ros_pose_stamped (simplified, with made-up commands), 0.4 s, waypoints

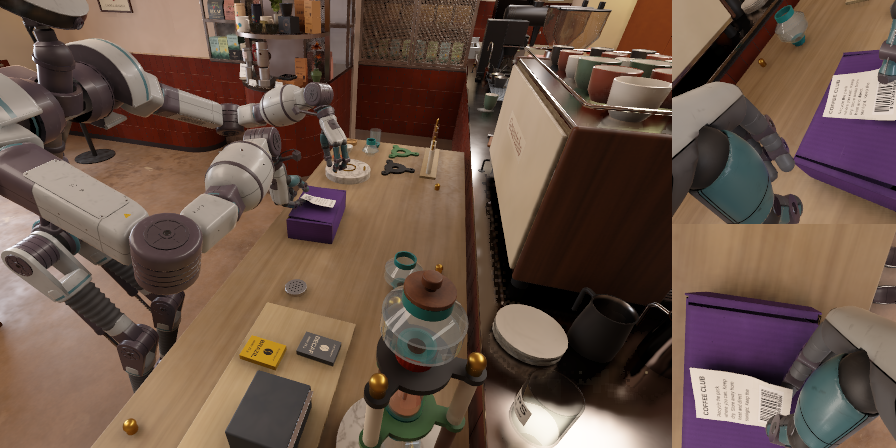R 627 208 119, 43 74 -52, -27 -45 -85, 7, tips 21 39 153, 24 77 154, 9 54 92. L 706 382 154, 1 1 -100, -69 72 0, 25, tips 21 -35 153, 30 -81 154, 6 -80 154. Base. Camera 853 -775 693, -9 82 -57, 99 12 1
right_pose: {position: {x: 0.6266, y: 0.2078, z: 0.1189}, orientation: {x: -0.841, y: 0.230, z: -0.127, w: 0.472}}
right_gripper: {position: 0.0070}
right_thumb: {thumb_x: 0.0214, thumb_y: 0.0386, thumb_z: 0.1532}
right_index: {index_x: 0.0235, index_y: 0.0775, index_z: 0.1541}
right_middle: {middle_x: 0.0089, middle_y: 0.0543, middle_z: 0.0923}
left_pose: {position: {x: 0.7062, y: 0.3819, z: 0.1536}, orientation: {x: -0.374, y: 0.928, z: 0.002, w: 0.005}}
left_gripper: {position: 0.0249}
left_thumb: {thumb_x: 0.0211, thumb_y: -0.0353, thumb_z: 0.1527}
left_index: {index_x: 0.0297, index_y: -0.0808, index_z: 0.1543}
left_middle: {middle_x: 0.0058, middle_y: -0.0804, middle_z: 0.1542}
base: {forward: 0.0000, left: 0.0000, turn_left: 0.000}

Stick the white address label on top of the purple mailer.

right_pose: {position: {x: 0.6267, y: 0.2077, z: 0.1191}, orientation: {x: -0.841, y: 0.231, z: -0.127, w: 0.472}}
right_index: {index_x: 0.0225, index_y: 0.0785, index_z: 0.1551}
right_middle: {middle_x: 0.0089, middle_y: 0.0543, middle_z: 0.0924}
left_pose: {position: {x: 0.7056, y: 0.3501, z: 0.1495}, orientation: {x: -0.293, y: 0.956, z: 0.001, w: 0.003}}
left_gripper: {position: 0.0253}
left_thumb: {thumb_x: 0.0209, thumb_y: -0.0351, thumb_z: 0.1527}
left_index: {index_x: 0.0297, index_y: -0.0812, index_z: 0.1551}
left_middle: {middle_x: 0.0058, middle_y: -0.0796, middle_z: 0.1543}
